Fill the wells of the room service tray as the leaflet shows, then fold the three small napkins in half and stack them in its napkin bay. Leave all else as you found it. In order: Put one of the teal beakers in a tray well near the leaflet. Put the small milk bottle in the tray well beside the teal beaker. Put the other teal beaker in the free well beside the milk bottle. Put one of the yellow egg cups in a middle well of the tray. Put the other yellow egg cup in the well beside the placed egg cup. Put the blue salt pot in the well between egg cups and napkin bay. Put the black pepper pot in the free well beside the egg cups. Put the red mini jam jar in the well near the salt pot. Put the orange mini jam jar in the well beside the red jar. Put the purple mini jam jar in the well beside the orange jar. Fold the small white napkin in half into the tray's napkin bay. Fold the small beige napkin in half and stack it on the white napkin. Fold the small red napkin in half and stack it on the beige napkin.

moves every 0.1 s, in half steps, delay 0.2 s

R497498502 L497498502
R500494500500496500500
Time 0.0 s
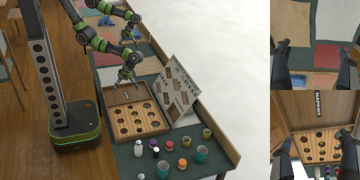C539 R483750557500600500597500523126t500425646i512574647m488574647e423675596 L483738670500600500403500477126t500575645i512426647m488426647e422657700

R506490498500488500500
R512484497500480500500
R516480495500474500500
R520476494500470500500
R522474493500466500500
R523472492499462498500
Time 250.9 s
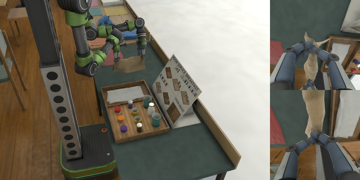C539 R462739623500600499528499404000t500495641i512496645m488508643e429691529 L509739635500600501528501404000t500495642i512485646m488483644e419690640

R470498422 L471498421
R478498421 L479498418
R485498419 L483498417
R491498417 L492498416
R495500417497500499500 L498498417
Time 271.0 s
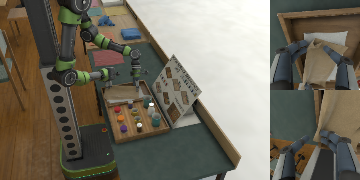C539 R448771598490594533526534410027t500478646i512521646m488522646e408685505 L500776595499600501513501401041t500529646i512472647m488471646e420690634

R500502493t500506500i500495500m500496500 Lt500494500i500505500m500505500
R500502493t500505500i500495500m500496500 Lt500494500i500505500m500505500
R500502493t500506500i500495500m500496500 Lt500494500i500505500m500504500
R500502493t500506500i500495500m500496500 Lt500494500i500505500m500504500
R500502493t500506500i500495500m500496500 Lt500494500i500505500m500504500
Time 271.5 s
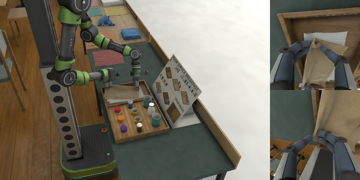C539 R449771596490594533526534410011t500486646i512514647m488516646e407685506 L500776595499600501513501401024t500520646i512479647m488479646e420690634

R500504493t500506500i500495500m500496500 Lt500494500i500505500m500504500
R500504493t500506500i500495500m500496500 Lt500494500i500505500m500504500
R500502493t500506500i500495500m500496500 Lt500494500i500505500m500504500
Rt500505500i500495500m500496501 Lt500494500i500505500m500504500
Ri500494500m500496501 Lt500494500i500505500m500505500
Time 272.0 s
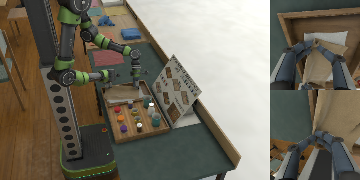C539 R449772595490594533526534410000t500495646i512507647m488510646e406685506 L500776595499600501513501401009t500511646i512486647m488484646e420690634

Ri500494499m500495500 Lt500494500i500506500m500505500
Ri500494499m500493499 Lt500494500i500506500m500505500
Rm500493499 Lt500495500i500506500m500505500
Rt500505498i500496498m500497499 Lt500496499i500507499m500505500
Rt500514493i500489494m500491495 Li500508499m500505500
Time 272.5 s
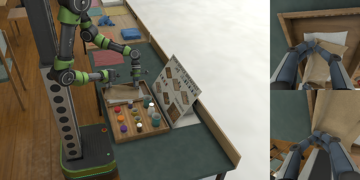C539 R449772594490594533526534410000t500496647i512505648m488505648e406685506 L500776595499600501513501401000t500505647i512491648m488490647e420690634

Rt500522487i500482490m500485491 Li500504498m500506499
Rt500525484i500479489m500481490 Lm500506499
Li500503498m500507499
Rt500521486m500483491
Ri500481490 Lt500490495i500509496m500507496
Lt500481490i500516493m500513493
